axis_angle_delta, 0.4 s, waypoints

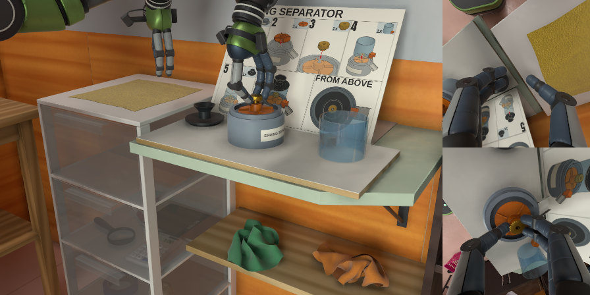R 658 19 110, 21 3 -98, 96 19 21, 17, tips 0 -18 144, 12 15 146, -12 17 146. L 573 273 137, 0 0 -100, 26 97 0, 32, tips 0 25 145, 12 -24 147, -12 -24 146. Camera 88 -741 354, 50 79 -35, 84 -54 -2

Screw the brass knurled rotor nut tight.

right position: -0.1 0.3 0.0; rotation: 0.00 0.00 -1.00 59.3; gripper: 0.3; thumb: 0.0 1.1 -0.4; index: 0.0 -0.8 -0.3; middle: 0.0 -0.7 -0.2
left position: 0.0 0.0 0.0; rotation: 0.44 0.12 -0.89 0.4; gripper: 3.2; thumb: 0.0 0.0 0.0; index: 0.0 0.0 0.0; middle: 0.0 0.0 0.0
